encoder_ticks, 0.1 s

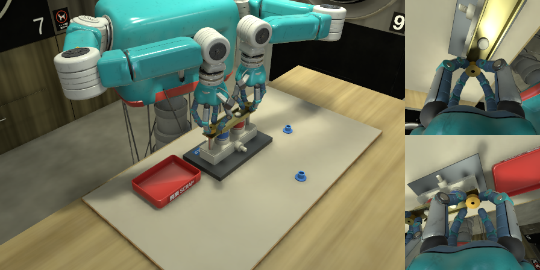R joints 94 43 -69 105 -82 93 41, 423 -94 922, 1 0 -100, -76 -65 -1, 35, tips 0 -24 123, 24 0 123, 0 24 124, -24 0 123. L joints 91 36 -65 110 -85 97 -7, 381 60 913, 0 0 -100, -16 -99 0, 21, tips 0 18 123, 17 0 123, 0 -17 123, -18 0 123. Torso joints 339. Base. Camera 1110 -539 1477, -69 42 -58, 52 85 -1
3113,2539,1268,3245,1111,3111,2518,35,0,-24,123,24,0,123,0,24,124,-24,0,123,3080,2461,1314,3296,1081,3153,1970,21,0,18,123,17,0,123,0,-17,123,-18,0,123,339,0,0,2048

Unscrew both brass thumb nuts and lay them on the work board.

3124,2541,1254,3244,1118,3102,2852,35,0,-24,123,23,0,123,0,24,123,-23,0,123,3089,2466,1305,3299,1085,3146,2307,6,0,10,119,4,0,117,0,-5,117,-4,0,116,339,0,0,2048
